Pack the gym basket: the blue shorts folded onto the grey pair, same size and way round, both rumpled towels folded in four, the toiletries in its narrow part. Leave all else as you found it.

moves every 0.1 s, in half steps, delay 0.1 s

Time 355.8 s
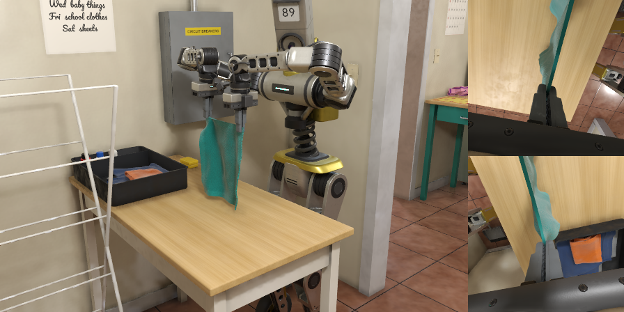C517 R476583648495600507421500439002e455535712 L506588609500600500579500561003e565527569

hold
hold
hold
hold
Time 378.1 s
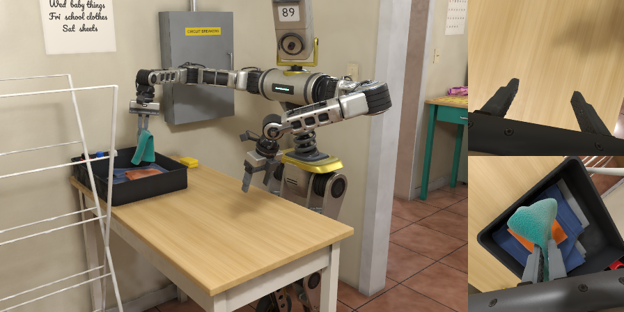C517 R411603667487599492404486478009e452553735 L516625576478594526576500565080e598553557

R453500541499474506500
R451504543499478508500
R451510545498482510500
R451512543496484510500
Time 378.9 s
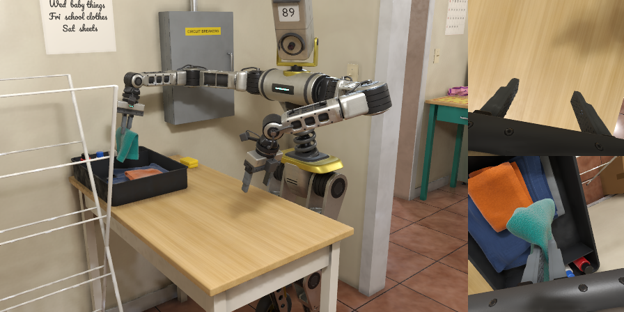C517 R389607685479597486415475453009e454556742 L516625576478594526576500565080e598553557

R451512543496484512500
R451514543498484510500e502504500
R453512539498486510500e499502496
R472506524
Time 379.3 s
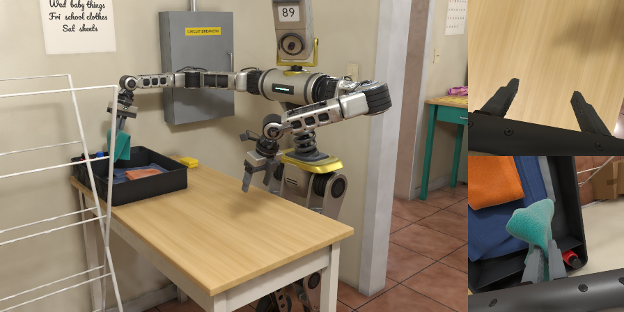C517 R378610695475595481423468445009e454558743 L516625576478594526576500565080e598553557

hold
hold
hold
hold
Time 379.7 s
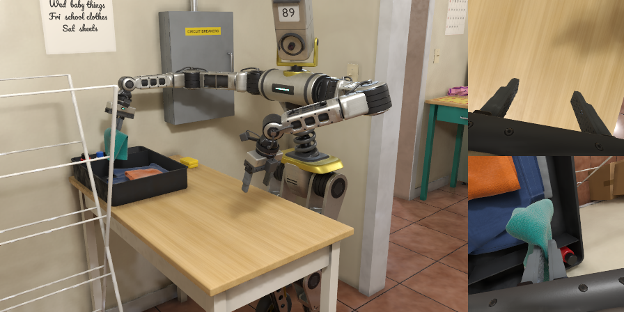C517 R375611698473594480425466443009e454559743 L516625576478594526576500565080e598553557

hold
hold
hold
R498500500
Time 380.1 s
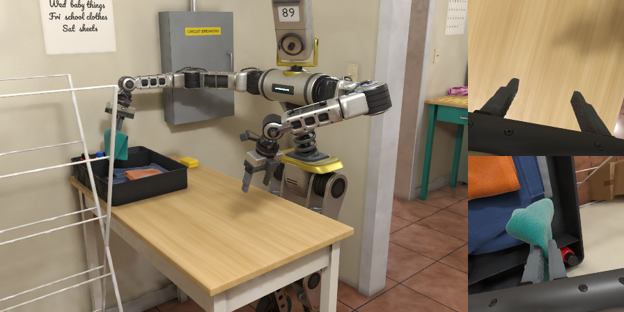C517 R375611698473594480425466443009e454559743 L516625576478594526576500565080e598553557

R498500500500498502500
hold
hold
hold
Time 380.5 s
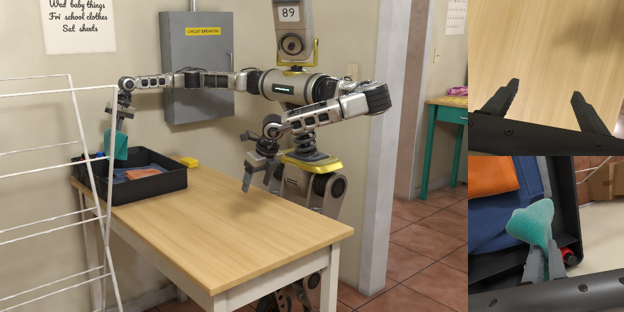C517 R374611698472594480426466442009e454559743 L516625576478594526576500565080e598553557

hold
hold
hold
hold
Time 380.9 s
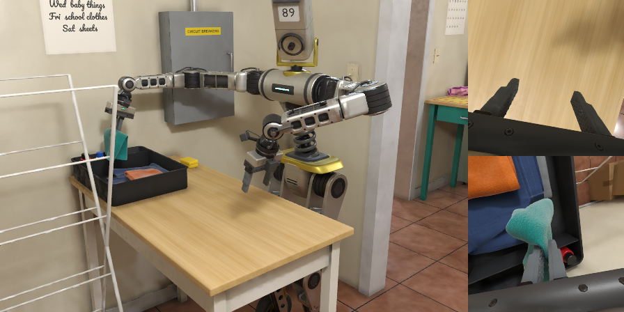C517 R375611698472594480426466442009e454559743 L516625576478594526576500565080e598553557

hold
hold
hold
hold
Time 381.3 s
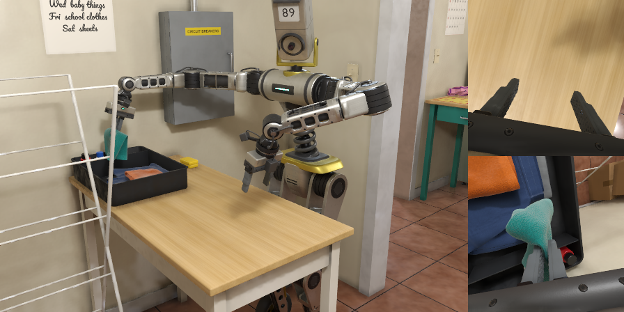C517 R375611698472594480426466442009e454559743 L516625576478594526576500565080e598553557

hold
hold
hold
hold
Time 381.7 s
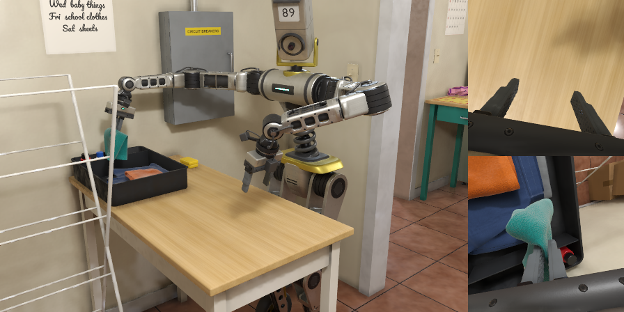C517 R375611698472594480426466442009e454559743 L516625576478594526576500565080e598553557

hold
hold
hold
R497510493497500504500
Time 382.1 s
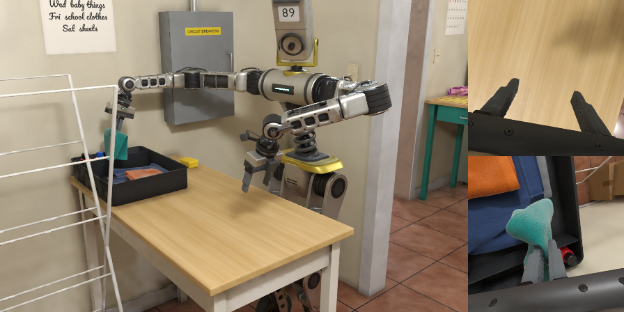C517 R375611698472594480426466442009e454559743 L516625576478594526576500565080e598553557

R492520489495500505500
R490524486495498507500
R490522486495498507500
R490522486493500507500
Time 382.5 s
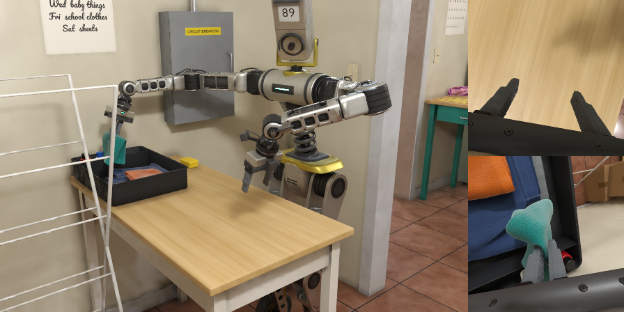C517 R373615696469592477427461443009e454560742 L516625576478594526576500565080e598553557

R490522486493500507500
R490524486495500507500
R492522489495500509500
R498524498495500509500
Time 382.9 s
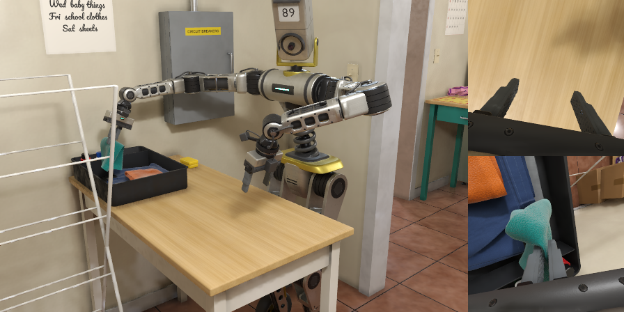C517 R371619693466590473429456445008e453563742 L516625576478594526576500565080e598553557

R507524505493500509500
R511526508493500507500
R511524510495500507500
R513520510497498506500
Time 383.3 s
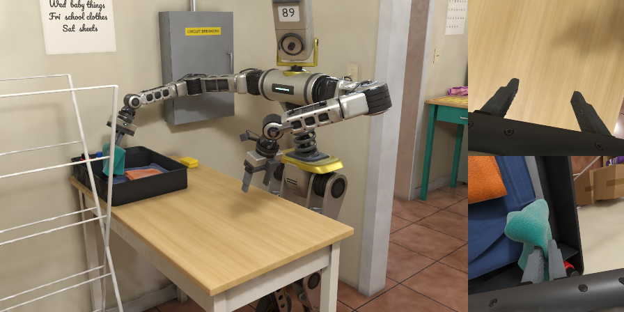C517 R372625693460586469431449448008e455566746 L516625576478594526576500565080e598553557

R514514512497498504500
R516510513497500504500
R517510511497500504500
R516510513497500504500
